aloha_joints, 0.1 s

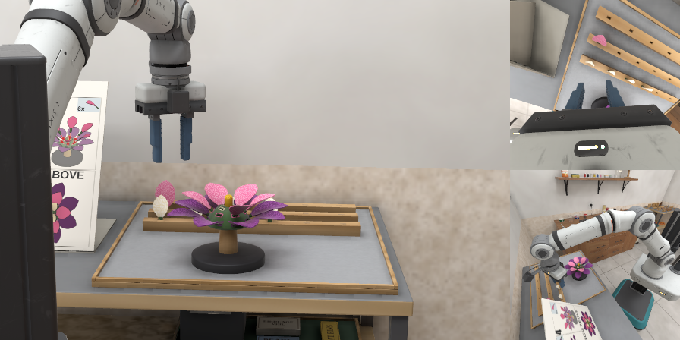R joints 33 43 61 0 76 -39, 623 -359 150, -1 0 -100, 12 -99 0, 40. Torso joints 411. Camera -757 -1 464, 91 -34 -23, -34 -94 1
[0.568, 0.752, 1.067, 0.000, 1.329, -0.689, 0.36, 0.411]

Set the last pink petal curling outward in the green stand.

[0.547, 0.824, 0.997, 0.034, 1.224, -0.356, 0.36, 0.411]
